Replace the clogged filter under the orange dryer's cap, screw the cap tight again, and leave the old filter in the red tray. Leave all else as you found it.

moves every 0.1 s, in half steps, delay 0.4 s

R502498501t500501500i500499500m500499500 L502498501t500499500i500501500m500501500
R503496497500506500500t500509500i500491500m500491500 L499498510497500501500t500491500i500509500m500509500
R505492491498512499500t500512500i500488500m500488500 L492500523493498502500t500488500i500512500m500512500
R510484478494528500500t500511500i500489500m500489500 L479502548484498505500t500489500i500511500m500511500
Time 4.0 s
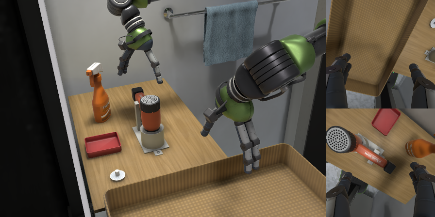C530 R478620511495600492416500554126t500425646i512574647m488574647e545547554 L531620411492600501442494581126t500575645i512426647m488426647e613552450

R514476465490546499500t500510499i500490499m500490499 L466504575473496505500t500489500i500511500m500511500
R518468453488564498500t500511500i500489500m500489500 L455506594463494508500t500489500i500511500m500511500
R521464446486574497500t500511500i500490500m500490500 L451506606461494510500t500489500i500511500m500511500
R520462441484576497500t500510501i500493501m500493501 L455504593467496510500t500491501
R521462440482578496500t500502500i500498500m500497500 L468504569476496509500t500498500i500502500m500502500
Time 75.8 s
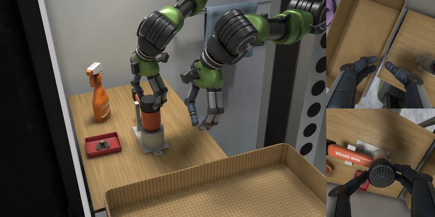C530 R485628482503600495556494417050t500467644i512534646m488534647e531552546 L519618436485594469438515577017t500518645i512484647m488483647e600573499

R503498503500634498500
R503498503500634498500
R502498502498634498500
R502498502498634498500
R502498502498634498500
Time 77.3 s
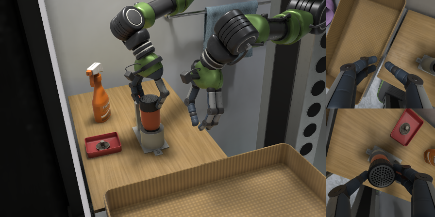C530 R485628481497600505434494575050t500467644i512534646m488534647e528560560 L519618435485594469438515577017t500518645i512484647m488483647e600573499

R500498500498602502500
R500498500498572502500
R502498502500540502500
R502498502
hold
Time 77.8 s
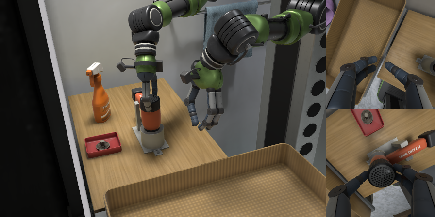C530 R485628481502600505529495596050t500467644i512534646m488534647e536565568 L519618436485594469438515577017t500518645i512484647m488483647e600573499

hold
hold
Rt500518496i500485497m500484497
R502498502500498500500t500500499i500499500m500499500
R502498502500494500500t500499500i500501500m500501500
R502498502500490500500t500498500i500503500m500503500
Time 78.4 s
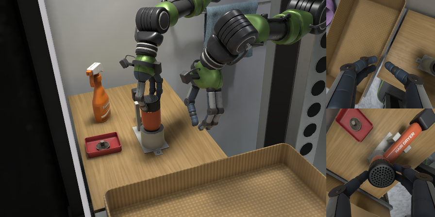C530 R485628481502600505540495591050t500467644i512534646m488534647e537566568 L519618436485594469438515577017t500518645i512484647m488483647e600573499

R502498502500472500500t500498500i500504500m500504500
R502500502500450500500t500492500i500508500m500508500
R502500502500416500500t500491501i500506500
R502500502500390500500t500493501m500505500
R502498502498372500500
R502498502498366498500
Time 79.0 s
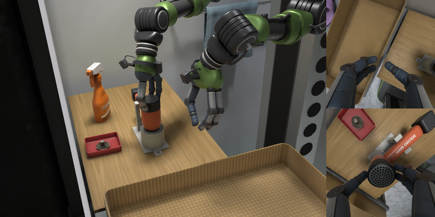C530 R486628482501600505526495596060t500462644i512539646m488539647e537565568 L519618436485594469438515577017t500518645i512484647m488483647e600573499

R500496502498364498500
R500496500498364500500
R500498502498364500500
R502498502500366500500
R503498503500366498500
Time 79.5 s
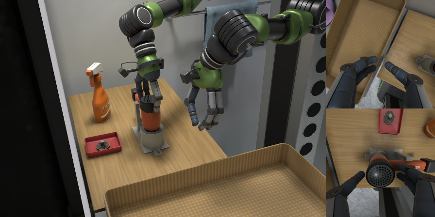C530 R486628482497600505439494579071t500455645i512543646m488544647e529561562 L519618436485594469438515577017t500518645i512484647m488483647e600573499

R503496503500366498500
R501496504500366498500
R502496502500366500500
R502496502500366500500
R503498503500364500500
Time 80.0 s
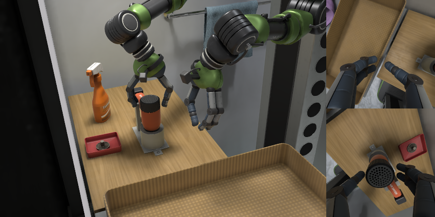C530 R485628482495600499401495489071t500455645i512543646m488544647e520549548 L519618436485594469438515577017t500518645i512484647m488483647e600573499

R501496504500364500500
R501498504502368500500
R501496504502388502500
R501498504502414502500
R501498504500450502500
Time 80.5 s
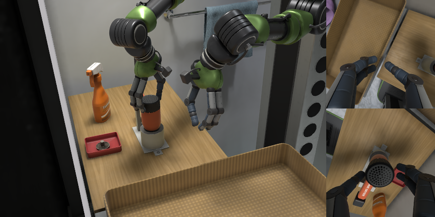C530 R485628482498600494458494410071t500455645i512543646m488544647e521542539 L519618435485594469438515577017t500518645i512484647m488483647e600573499

R502498502500476500500
R502498502500494500500
hold
hold
Rt500505500i500495500m500495500
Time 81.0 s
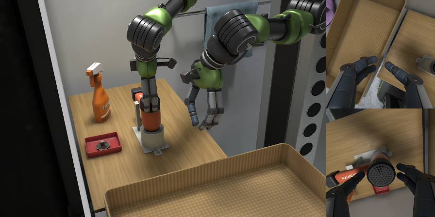C530 R485628482501600495516494401071t500455645i512543646m488544647e526547541 L519618436485594469438515577017t500518645i512484647m488483647e600573499

R502500502500502500500
Rt500505500i500495500m500495500
R502498502500504500500t500505500i500495500m500495500
Rt500505500i500495500m500495500
R502498502498504500500t500505500i500495500m500495500
R502498502498506500500t500505500i500495500m500495500
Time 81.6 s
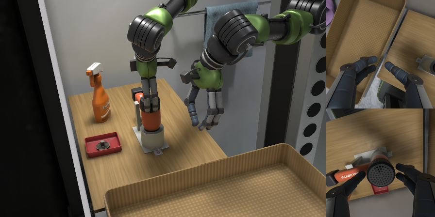C530 R485628482501600495515495401063t500459645i512539646m488540647e526546541 L519618436485594469438515577017t500518645i512484647m488483647e600573499

R502498502500510500500t500499500i500500501m500495500
R502498502500522500500t500501500i500499500m500499500
R502498502500536500500t500514497i500489498m500490498
R501498504500558500500t500529491i500479495m500480495
R501498504500574500500t500537486i500472492m500472492
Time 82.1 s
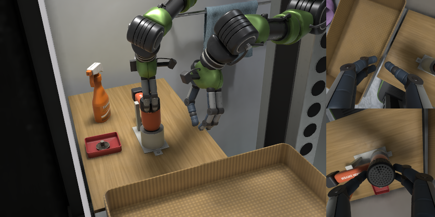C530 R486628482501600495511494401054t500464646i512535647m488534647e526546541 L519618436485594469438515577017t500518645i512484647m488483647e600573499

R502498502500584500500t500535487
R502498502500586500500i500471491m500471491
R502498502500494500500t500534487
hold
hold
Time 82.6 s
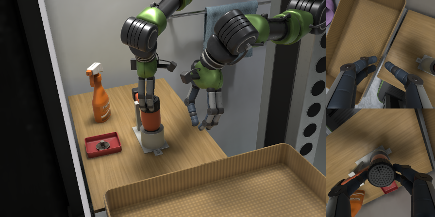C530 R485628482499600495475495403050t500467644i512534646m488533647e522542539 L519618436485594469438515577017t500518645i512484647m488483647e600573499

hold
hold
R500498502500508500500
R500498502500518500500
R500498502500524500500
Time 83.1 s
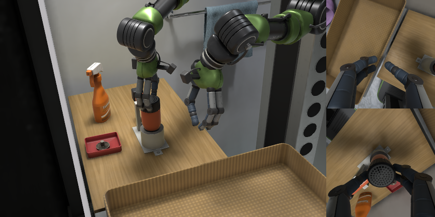C530 R486628482499600495471495405049t500467644i512534646m488533646e522542538 L519618436485594469438515577017t500518645i512484647m488483647e600573499

R502498502500526500500
R502498502500528500500
R502498502500530500500
R502498502498530500500
R502498502498530500500
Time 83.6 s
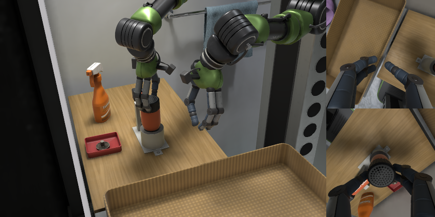C530 R485628482498600495461495408049t500467644i512534646m488533646e521541538 L519618436485594469438515577017t500518645i512484647m488483647e600573499

R501498504500532500500
R502498502500496500500
hold
hold
hold
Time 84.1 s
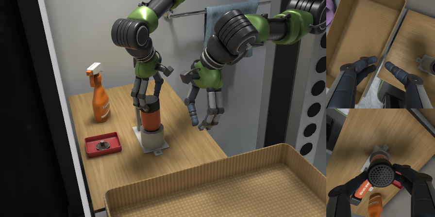C530 R485628482498600495444495418050t500467644i512534646m488533646e520541539 L519618436485594469438515577017t500518645i512484647m488483647e600573499

hold
Rt500523493i500481496m500481495
Rt500506499i500495499m500495499
R502496502t500499500i500501500m500501500
Rt500498500i500502500m500502500
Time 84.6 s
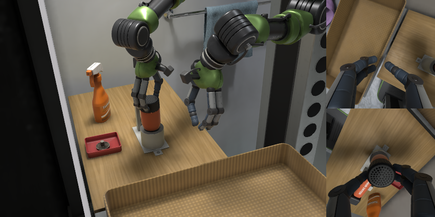C530 R485628482498600495449495414049t500467644i512534646m488533646e520541538 L519618436485594469438515577017t500518645i512484647m488483647e600573499

R501492504t500497500i500503500m500503500
R501490504t500495500i500505500m500505500
R501492504495502503500t500485500i500515500m500513500
R502494502490500508500t500481500i500518500m500518500
R503498505479500514500t500485501i500514500
R505496507471498520500t500493501
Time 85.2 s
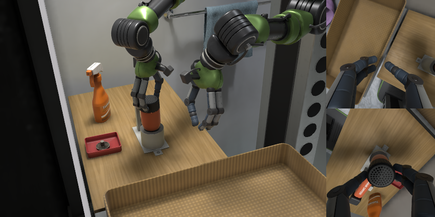C530 R485628482498600495448495415056t500463645i512536646m488536646e520542539 L519618435485594469438515577017t500518645i512484647m488483647e600573499

R506490510469496522500
R505482507471492522500
R503472505472488525500
R501462504474484527500
R500444510476478534500
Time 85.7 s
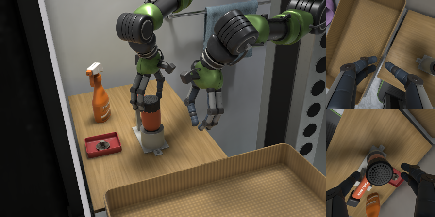C530 R485627482489598483449479416093t500444646i512554647m488554647e528555551 L519618435485594469438515577017t500518645i512484647m488483647e600573499

R492428517481472539500
R475426538492466543500
R455434558503462542500
R442452569513462534500
R440468567522466523500
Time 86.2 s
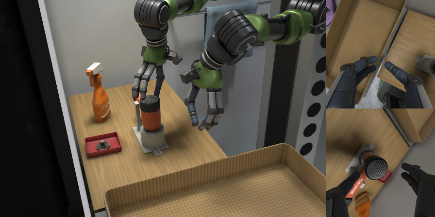C530 R485619482473588461466454418093t500444646i512554647m488555647e538565566 L519618435485594469438515577017t500518645i512484647m488483647e600573499

R452480551522474513500
R468488534517484506500
R486492517510492502500
hold
R501498504
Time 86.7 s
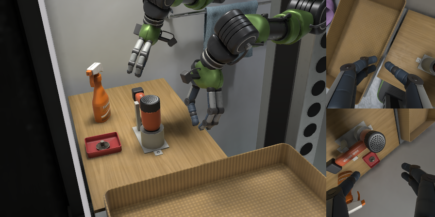C530 R475607494464583457502454411093t500444646i512554647m488555647e541568574 L519618436485594469438515577017t500518645i512484647m488483647e600573498

hold
hold
hold
hold
hold
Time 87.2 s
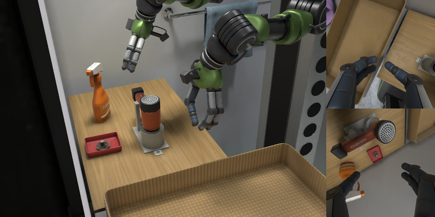C530 R472606497465585460508460409093t500444646i512554647m488555647e540568574 L519618436485594469438515577017t500518645i512484647m488483647e600573499

hold
hold
hold
hold
hold
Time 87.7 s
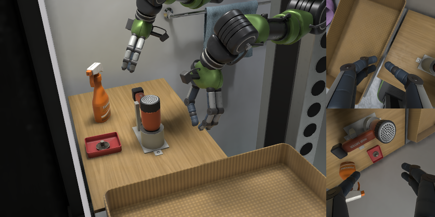C530 R472606497465585460507460409093t500444646i512554647m488555647e540568574 L519618436485594469438515577017t500518645i512484647m488483647e600573499

hold
hold
hold
hold
hold
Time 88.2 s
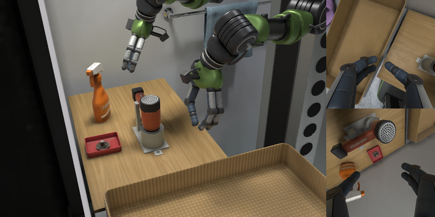C530 R472606497465585460507460409093t500444646i512554647m488555647e540568574 L519618436485594469438515577017t500518645i512484647m488483647e600573499

done
